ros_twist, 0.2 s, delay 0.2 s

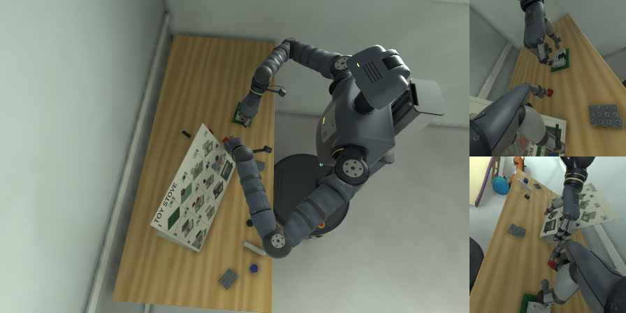R 421 -74 115, -1 0 -100, 39 92 -1, 27, tips 16 18 106, 16 75 108, 6 44 74, -10 41 66, -21 39 60. L 456 94 102, 1 0 -100, -38 92 0, 96, tips 15 12 123, 24 -105 124, 6 -106 125, -10 -40 66, -22 -39 60. Base. Camera 429 631 1186, 3 -43 -90, -99 -14 4

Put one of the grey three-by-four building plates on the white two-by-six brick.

right_twist: {linear: {x: -0.083, y: 0.201, z: -0.084}, angular: {x: 0.02, y: -0.03, z: 0.34}}
right_gripper: {position: 0.026}
right_thumb: {thumb_x: 0.000, thumb_y: 0.000, thumb_z: 0.000}
right_index: {index_x: 0.000, index_y: 0.000, index_z: 0.000}
right_middle: {middle_x: 0.000, middle_y: 0.000, middle_z: 0.000}
right_ring: {ring_x: 0.000, ring_y: 0.000, ring_z: 0.000}
right_little: {little_x: 0.000, little_y: 0.000, little_z: 0.000}
left_twist: {linear: {x: -0.001, y: 0.009, z: 0.001}, angular: {x: 0.02, y: -0.01, z: 0.03}}
left_gripper: {position: 0.096}
left_thumb: {thumb_x: 0.000, thumb_y: 0.000, thumb_z: 0.000}
left_index: {index_x: 0.000, index_y: 0.000, index_z: 0.000}
left_middle: {middle_x: 0.000, middle_y: 0.000, middle_z: 0.000}
left_ring: {ring_x: 0.000, ring_y: 0.000, ring_z: 0.000}
left_little: {little_x: 0.000, little_y: 0.000, little_z: 0.000}
cmd_vel: {linear: {x: 0.000, y: 0.000}, angular: {z: 0.00}}
